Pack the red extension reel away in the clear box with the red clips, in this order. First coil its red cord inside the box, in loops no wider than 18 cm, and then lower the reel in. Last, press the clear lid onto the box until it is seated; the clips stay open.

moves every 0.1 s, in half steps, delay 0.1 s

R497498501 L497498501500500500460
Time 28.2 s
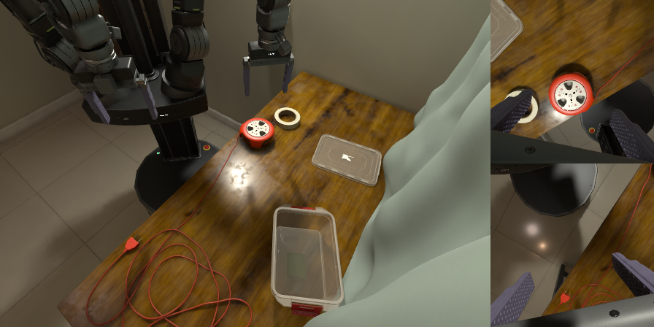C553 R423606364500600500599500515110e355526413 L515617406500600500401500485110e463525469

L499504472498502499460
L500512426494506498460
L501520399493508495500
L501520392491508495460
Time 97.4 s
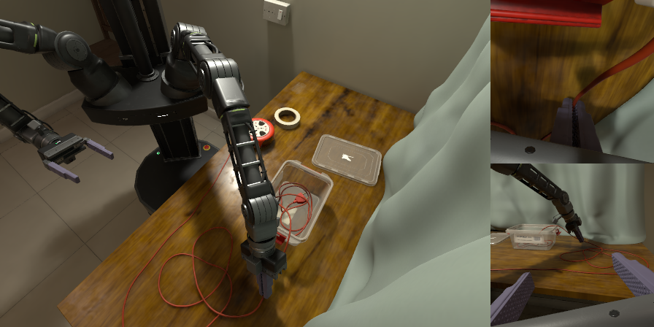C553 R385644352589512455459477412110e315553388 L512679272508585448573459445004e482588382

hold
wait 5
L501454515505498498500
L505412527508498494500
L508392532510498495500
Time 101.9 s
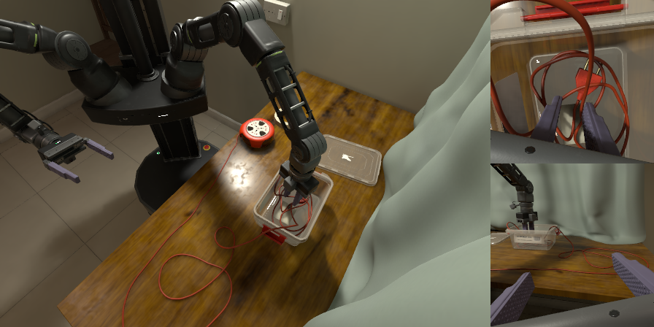C553 R386644352589512455459477412110e315553388 L537675342500600500561500421039e496562401

L499424502
L499408502
L497408503500500500478
L486416510499500497500
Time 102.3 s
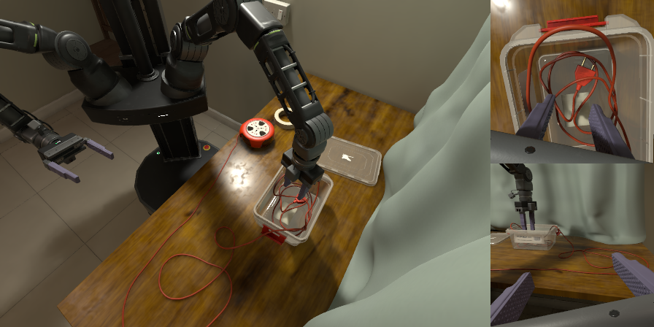C553 R386644352589512455459477412110e315553388 L537660342500600500562500421049e494556404

L473426522495500496500
L459438534491500495500
L446446545490500492500
L441452549490500492500
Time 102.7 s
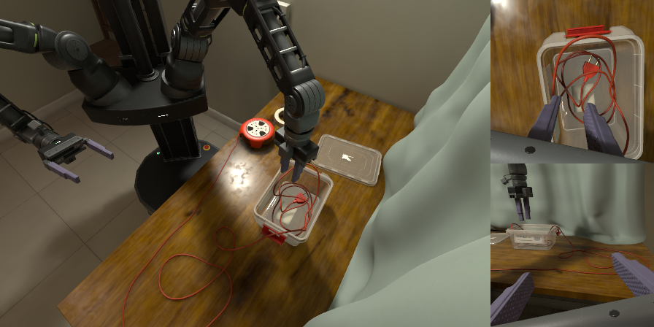C553 R386644352589512456459477412110e315553388 L530645347504600494562493421029e489543415

L444456546491500495500
L467474529495500496500
L488492511
hold
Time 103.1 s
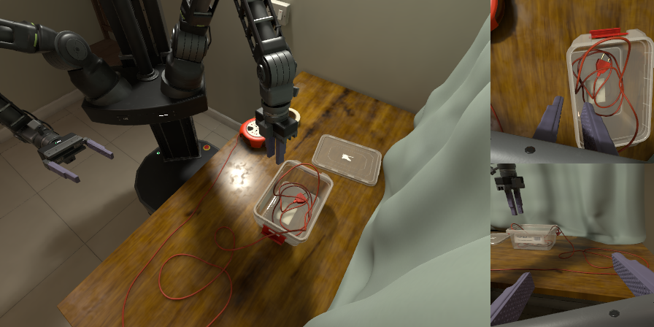C553 R385644352589512455459477412110e315553388 L520638355509599488561485422027e483533431

hold
L487506459500510500500
L475516419498520499500
L468524404499522497500
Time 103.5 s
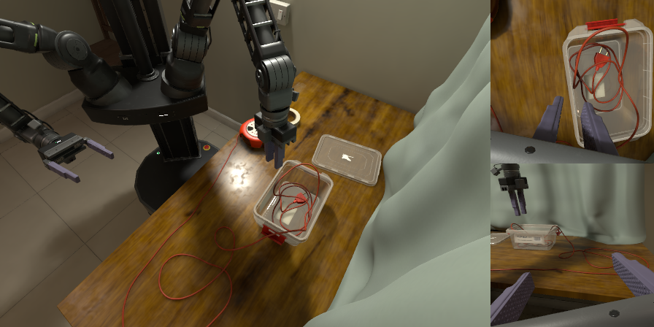C553 R385644352589512455459477412110e315553388 L518640346508599488555486418027e483535424

L469522405497522497500
L469522405497524497500
L469526405497524497500
L470532409499522497500
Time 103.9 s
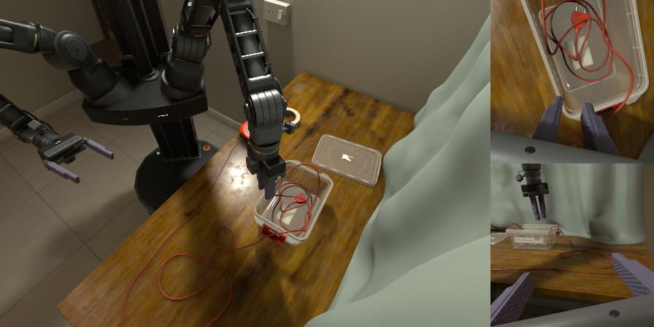C553 R386644352589512455459477412110e315553388 L512644327507599486542484410027e482541412

L471540414499520497500
L471552418501516496500
L470564422504514495500
L480572442503510497500
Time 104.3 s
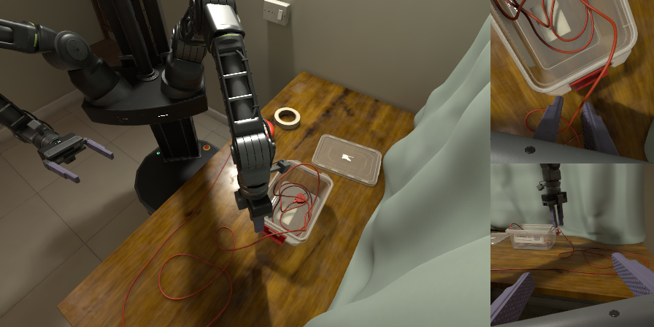C553 R385644352589512455459477412110e315552388 L505655308507599487528486405027e480555396

L493572466501506498500
L500560481
L501546492498502499473
L503526499
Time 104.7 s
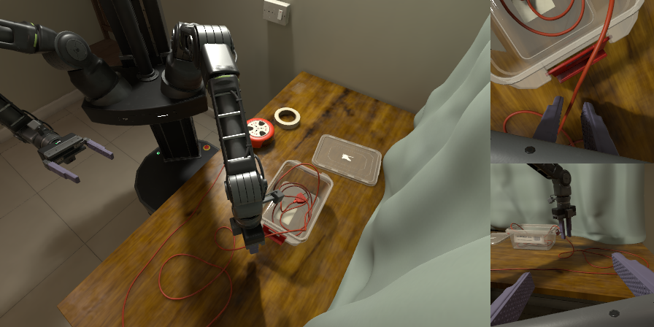C553 R385644352589512455459477412110e315552388 L503670301508599489524487404027e478571385

hold
hold
hold
L499498502
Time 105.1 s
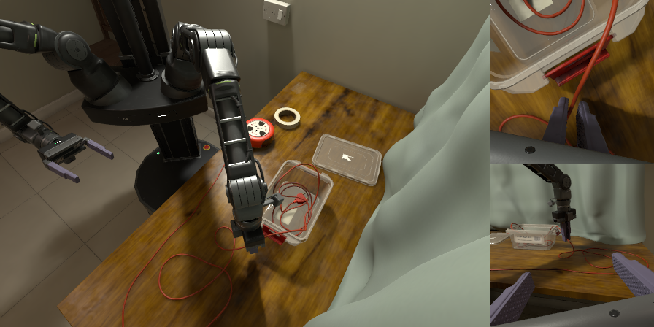C553 R385644352589512455459477412110e315552388 L503671301508599488524486404009e478572385

hold
hold
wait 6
L492452499496500501500
L482408496491502501500
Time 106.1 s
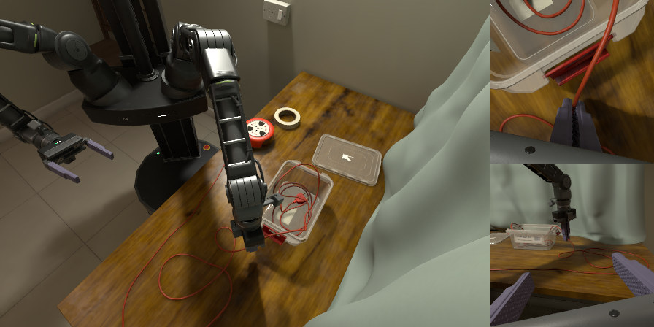C553 R385644352589512455459477412110e315553388 L503671301508599488524486404004e478572385

L477390492489504502500e502442532
L472396488490504503500
L467398484488502504500
L459398477485504506500
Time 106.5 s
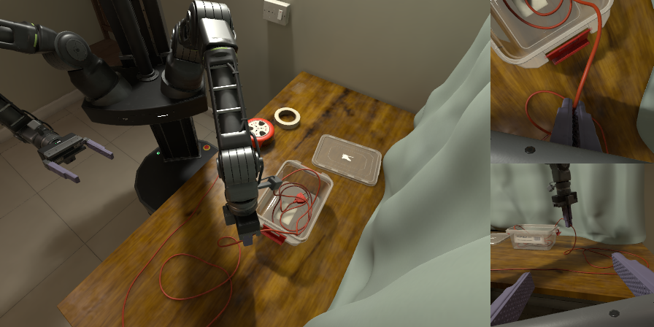C553 R385644352589512455459477412110e315553388 L499650298507598480522479405004e477559391

L456400474484504505500
L455404472483504507500
L451404470483504507500
L452404468484504505500
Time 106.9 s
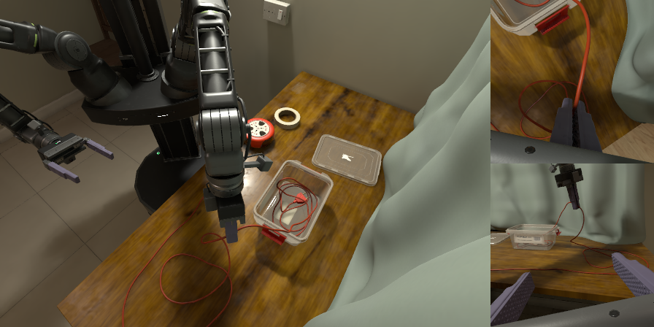C553 R385644352589512455459477412110e315553388 L488626292501594467520467408004e474549398

L448404467481504506500
L448404467478504507500
L448406467476504509500
L447406465474506508500
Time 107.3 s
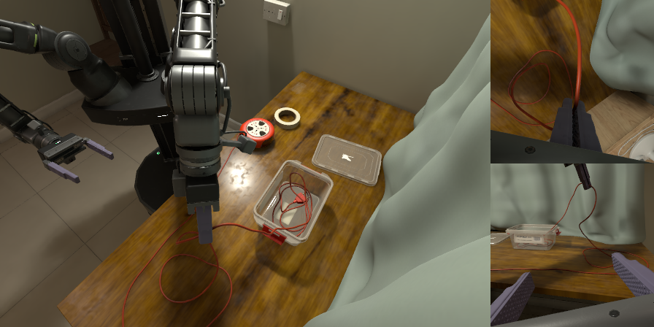C553 R385644352589512455459477412110e315553388 L478608285497589455519457412004e472546400

L447404465474506508500
L446404467474504508500
L447404465475504506500
L452412468477504507500
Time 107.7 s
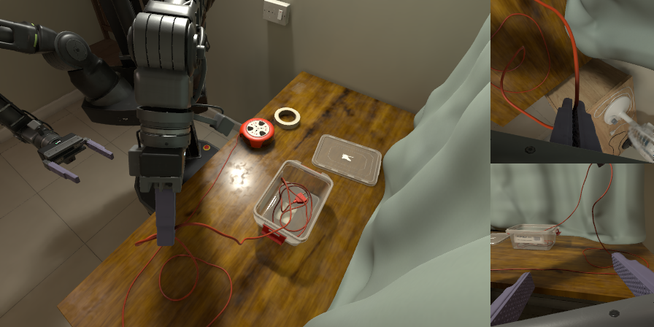C553 R385644352589512455459477412110e315553388 L466587277490579439519442421004e470543403

L470446481
L491480495493500502500
hold
hold
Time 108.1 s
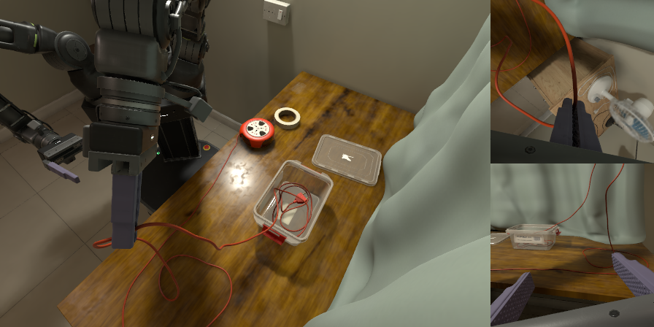C553 R385644351589512455459477412110e315553388 L459575272486571431520434428004e467542403

hold
hold
hold
L501500504
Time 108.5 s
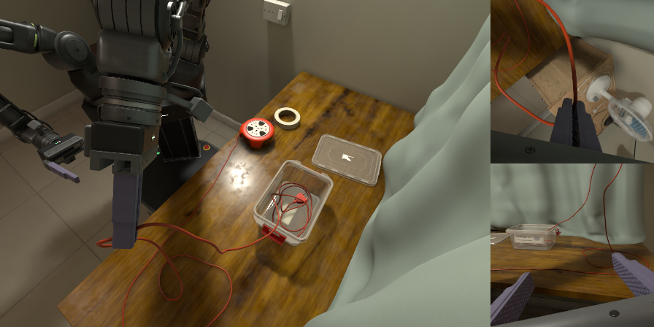C553 R385644352589512455459477412110e315553388 L459575272486571431520434428004e468542403

hold
hold
hold
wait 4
L480540516512500496500
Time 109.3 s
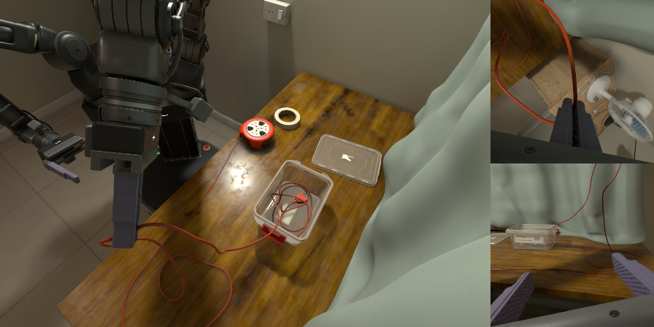C553 R385644352589512455459477412110e315553388 L459575272486571431520434428004e468542403

L458582530523498493500
L448598535527496490500
L449594537527498490500
L452596536527498490500
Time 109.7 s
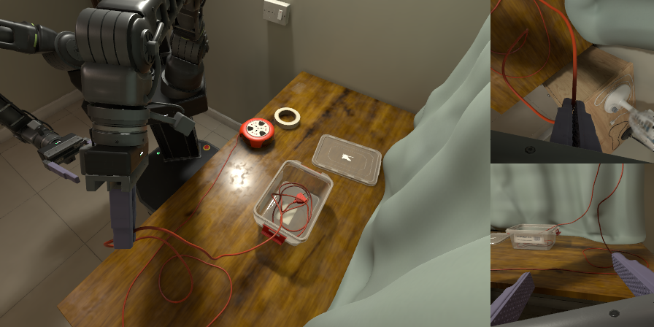C553 R385644351589512455459477412110e315553388 L450592278491582443518445418004e462543401

L456598536526498492500e474520472
L462598531525498494500e479526469
L469600529523500495500
L474604525520502496500
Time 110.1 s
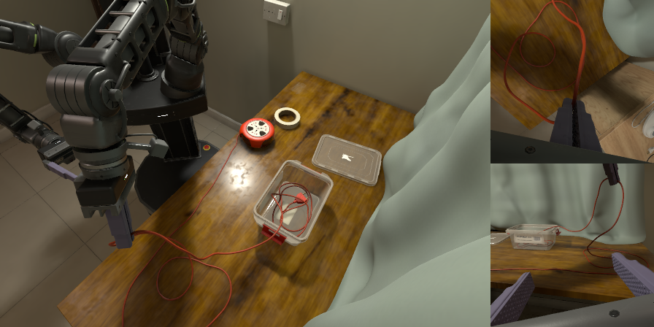C553 R385644352589512455459477412110e315553388 L441614285497592460516461409004e456547395

L481606523518502498500
L486606521517502500500
L486606521517502500500
L490606516517502500500
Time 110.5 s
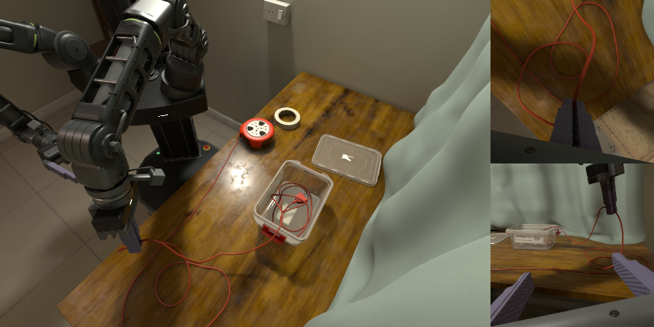C553 R385644352589512455459477412110e315553388 L437635289498596472514473405004e454553390

L492606510515504499500
L499606502
L505604491498500499500
L509604486494500500500
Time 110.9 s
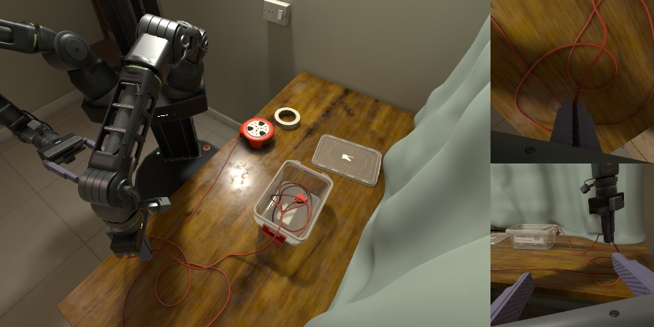C553 R385644351589512455459477412110e315552388 L435659290498598483512483402004e451566382

L512598483494500500534
L510558489
L505516498
L502496501
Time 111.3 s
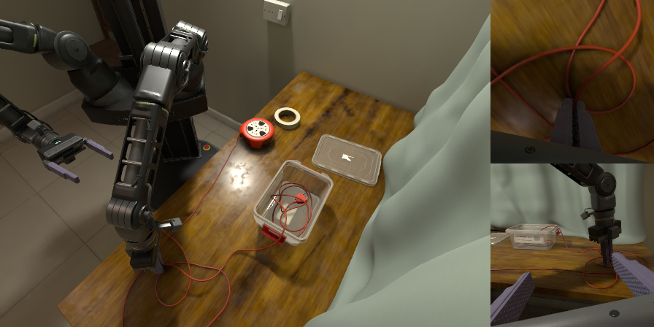C553 R385644351589512455459477412110e315552388 L437679287499598480512481403004e451577377

hold
hold
hold
hold
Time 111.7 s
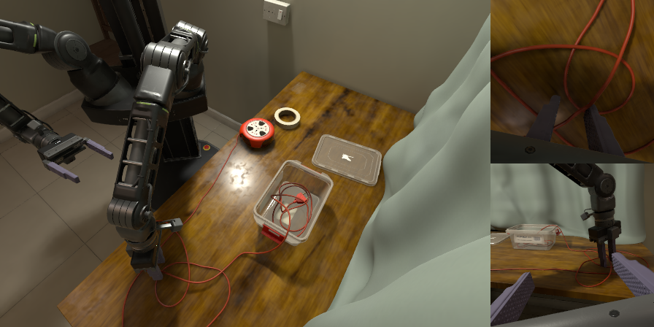C553 R385644352589512455459477412110e315553388 L437679287499598480512480403038e451577377

hold
hold
L501490503
L501452503
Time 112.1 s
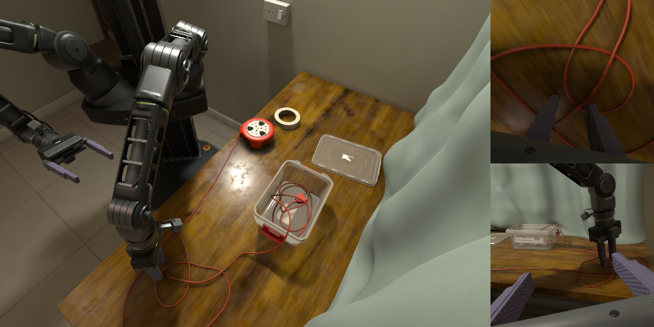C553 R385644351589512455459477412110e315553388 L437678287499598480512480403038e451577378

L506412506500500500489
L520402522500498500500e522436527
L535414540502496501500
L554430557503494499500
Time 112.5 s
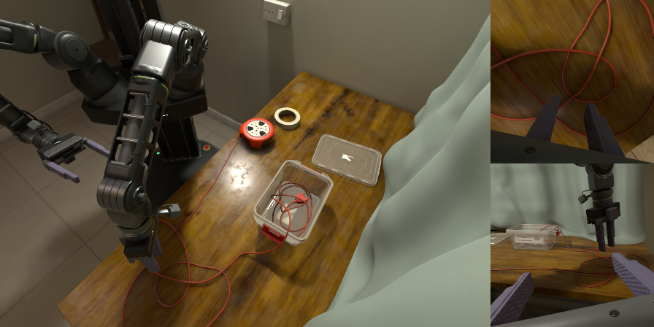C553 R385644352589512456459477412110e315553388 L440661290499598479513480403031e453567381

L566440572503494499500
L572446578504494499500
L574448579505494498500
L573448576505494498500
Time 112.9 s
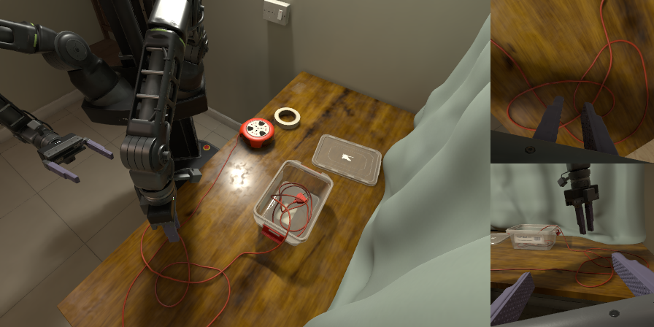C553 R385644352589512456459477412110e315553388 L456647307501598481518481404027e464546397

L568450572504494499500
L541470546
L515492518503498499500
L503500503
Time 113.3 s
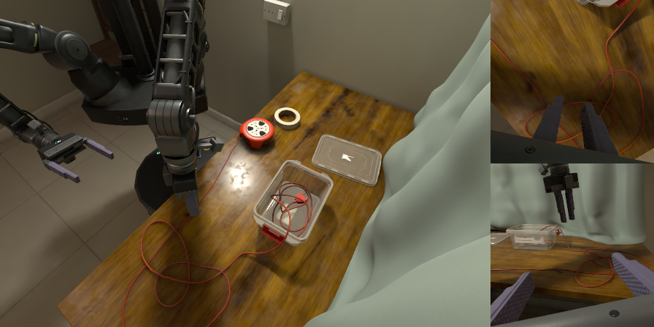C553 R385644352589512455459477412110e315553388 L465640317502598482521482404027e468540406

hold
hold
L501500503
L516506484499488502500
L542516451496468505500
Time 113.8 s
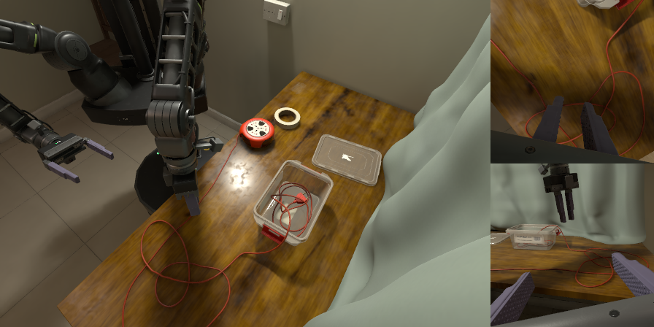C553 R385644352589512455459477412110e315553388 L465640317502598483521483404027e468540406

L559526427495452507500
L562534424494448506500
L554546434494456511500
L545558444495468520500
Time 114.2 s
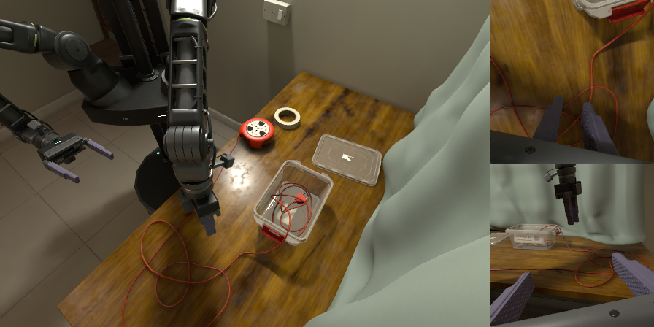C553 R385644351589512455459477412110e315553388 L476646303503598482550482415027e468550395

L538576452495476528500
L529596459495482532500
L521602469497488528500
L514594479498492523500
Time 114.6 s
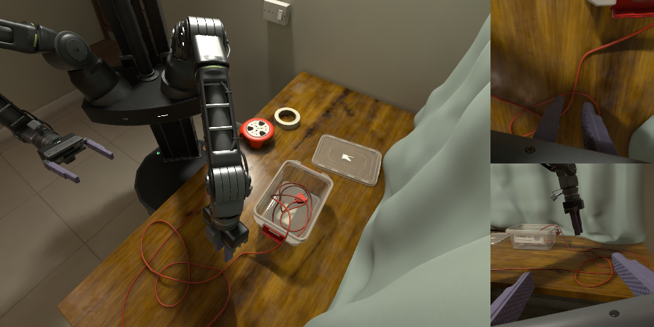C553 R385644352589512455459477412110e315552388 L485666291487597479569494428027e478576383

L506576489497494514500
L501560496497496508500
L498538499497500503473
L500516500498500499500
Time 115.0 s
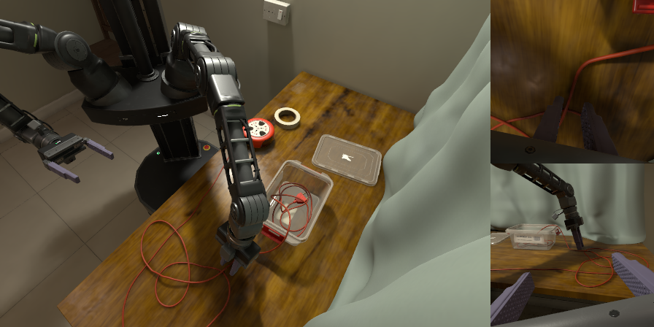C553 R385644352589512455459477412110e315552388 L486680289479595479572501431027e480587381

hold
hold
hold
L499500504
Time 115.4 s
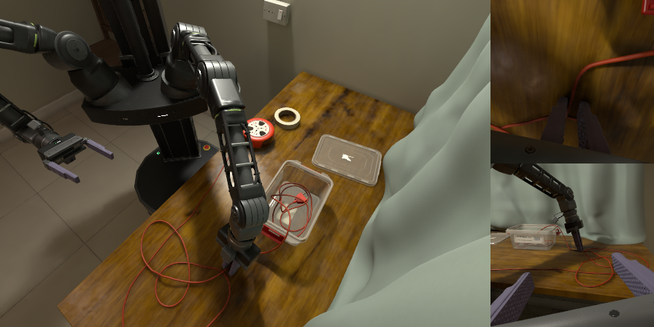C553 R385644352589512455459477412110e315553388 L486682289479595478572500431012e480588381

hold
hold
hold
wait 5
L505454504498508489500
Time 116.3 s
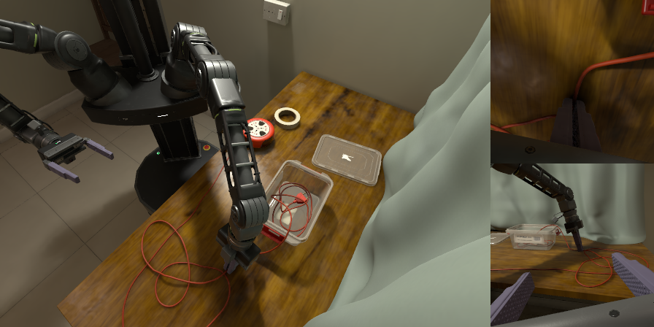C553 R385644352589512455459477412110e315553388 L486682289479595478572500431004e480588381

L511408504496516475500
L516384503496518469500
L517390506498518468500e476430515
L520390503499518472500
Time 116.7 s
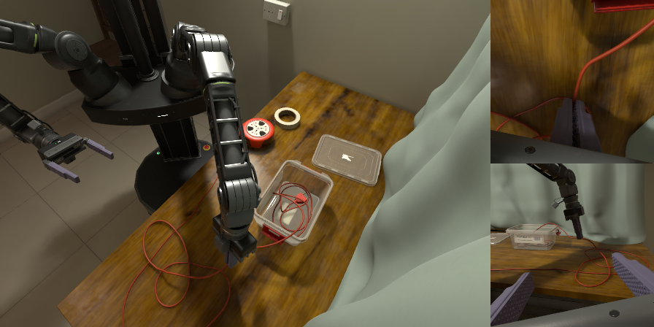C553 R385644352589512455459477412110e315553388 L489664289493597476563485423004e476574383

L523392502496520475500
L524392498488524485500
L529394495483526494500
L534394495479528499500
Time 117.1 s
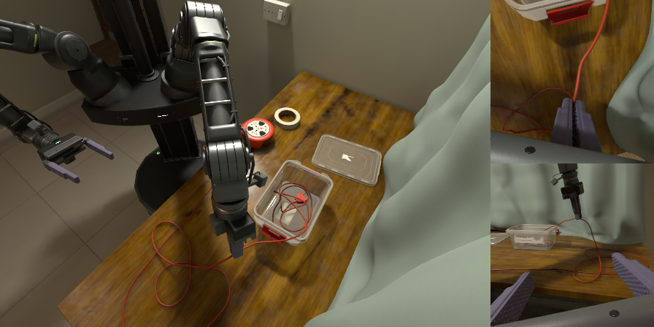C553 R385644352589512456459477412110e315553388 L495637288503595468544470415004e476558392

L532394492477530498500
L534398495478528497500
L537406502478526497500
L544426519480516502500
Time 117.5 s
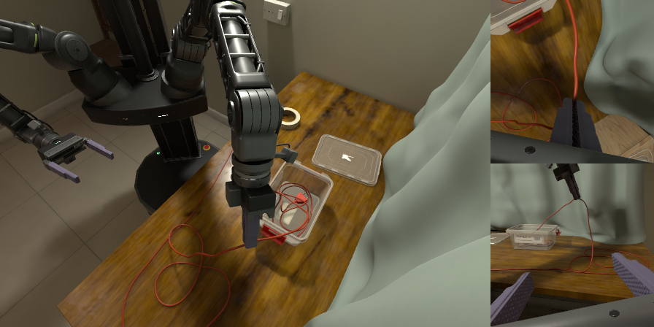C553 R385644352589512455459477412110e315553388 L501618287498589455527457414004e480552399

L550450539486506510500
L558474558490498516500
L566494572493492519500
L571504577497490522500
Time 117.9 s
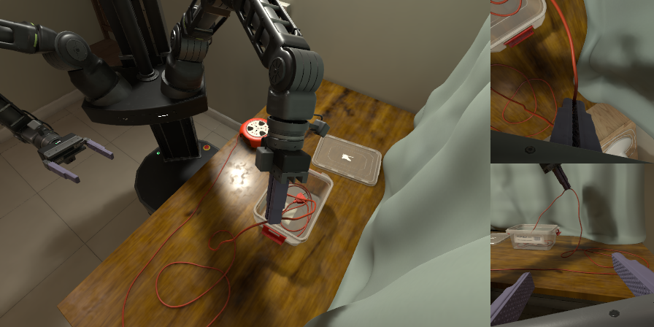C553 R385644352589512456459477412110e315553388 L515609299489583445530450419004e490545414

L571510575497490522500
L573524559495492520500
L574538544492498516500
L573550534491502514500
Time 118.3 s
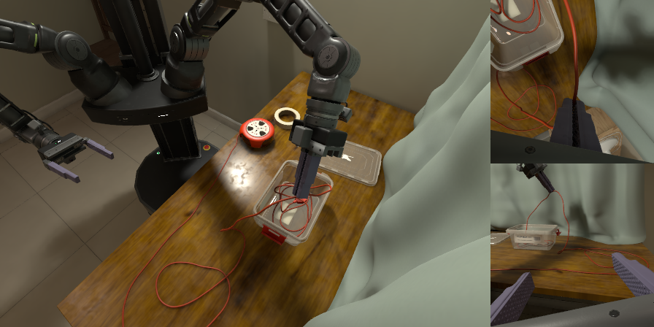C553 R385644352589512455459477412110e315553388 L529613311481579442540453422004e496545420

L570554535491506507500
L566556548490520492500
L561558563490532475500
L548560576495534471500
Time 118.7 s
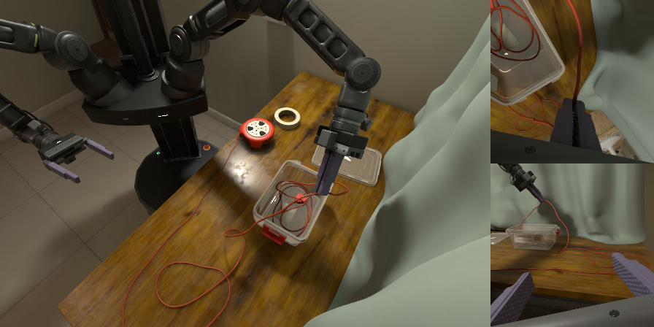C553 R386644351589512455459477412110e315553388 L545625320475575439531447421004e505554422

L535562582503528473500
L517570586515514480500
L500576587528500486500
L483578574540494488500
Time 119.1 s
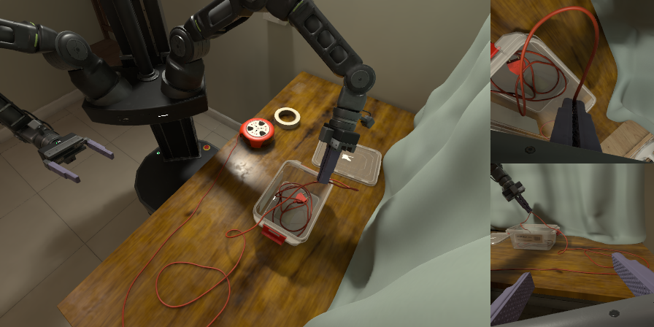C553 R386644352589512455459477412110e315553388 L551641338479583447509448415004e508554427

L468576557548492489500
L454580535548480495500
L447582518544466502500
L451580502533448507500
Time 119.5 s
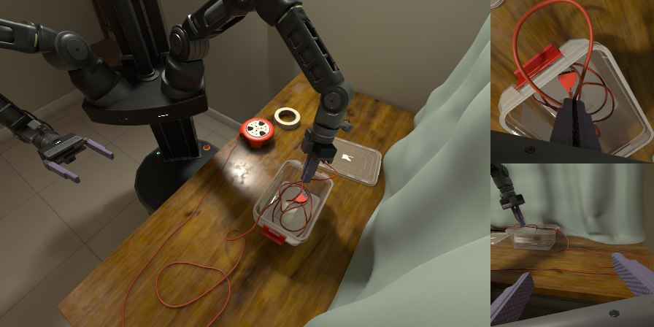C553 R386644351589512455459477412110e315553388 L544658348487596475519478404004e504552422

L458574492525434508500e488526449
L465566484516424508500
L471556479513424505540
L486532485506452502540
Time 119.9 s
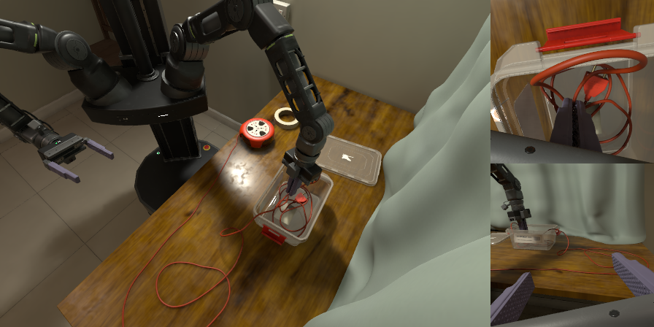C553 R386644352589512455459477412110e315553388 L535676345490599488570498428004e499559408

L503508491500484500540
L513498494500498500540
L513498492500500500540
L508498494500500500539
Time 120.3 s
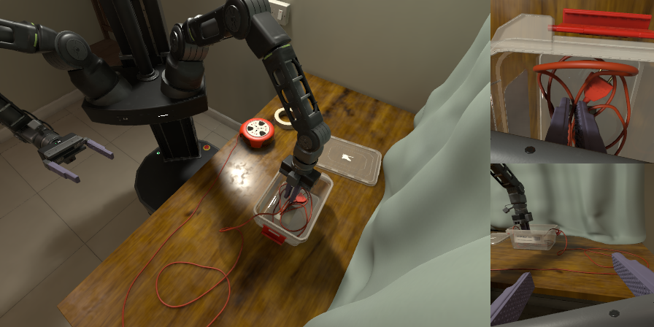C553 R386644352589512455459477412110e315553388 L537677343491599488575499434019e499561405

L503492499
L504458506
L507420511
L506404515
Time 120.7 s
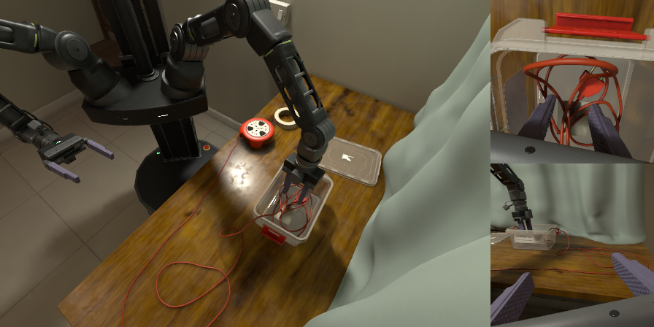C553 R386644351589512455459477412110e315553388 L538671343491599487575499434049e499560406

L506406515500502500478
L493414519499504496500
L477424524501508492500
L454436529503514486500
